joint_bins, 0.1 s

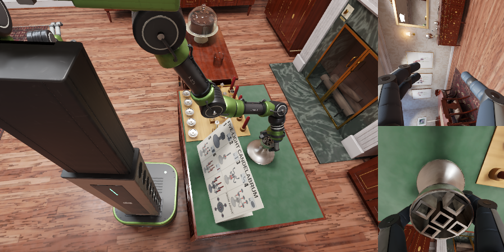R joints 78 21 56 -41 -73 -90, 116 -738 889, 0 0 -100, 92 39 0, 47, tips 0 -37 144, 12 27 145, -12 28 145. L joints 15 -19 140 0 -81 0, 501 323 1233, 95 24 -18, -17 -4 -98, 80, tips 0 49 146, 12 -48 147, -12 -48 147. Torso joints 824. Base. Camera -368 -304 1817, 53 -1 -85, 2 -100 2

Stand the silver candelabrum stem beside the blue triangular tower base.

128 129 125 128 129 129 68 128 118 130 128 134 130 128 135 130 126 128 128 127 128 129 162 128 128 128 128 128 128 128 128 128 128 128 128 128
